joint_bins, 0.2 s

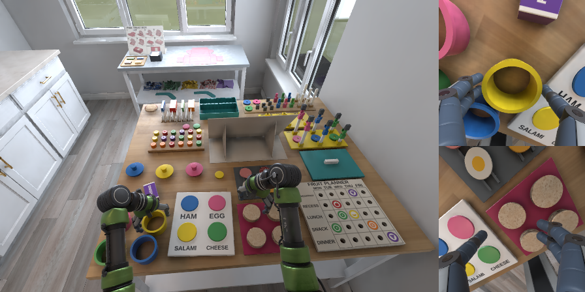R joints -1 6 114 -146 95 -48, 510 -156 970, 0 0 -100, -51 -86 0, 83, tips 0 -51 146, 12 49 147, -12 49 147. L joints 13 1 108 39 -96 114, 488 240 905, 0 -1 -100, 46 -89 1, 94, tips 0 56 146, 12 -55 147, -12 -55 147. Torso joints 683. Base. Camera 115 -4 1691, 70 -3 -71, -5 -100 0

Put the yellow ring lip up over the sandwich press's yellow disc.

128 128 128 128 128 128 167 128 128 128 128 128 128 128 128 128 128 128 128 128 128 128 180 128 122 128 128 135 128 128 135 128 128 128 128 128
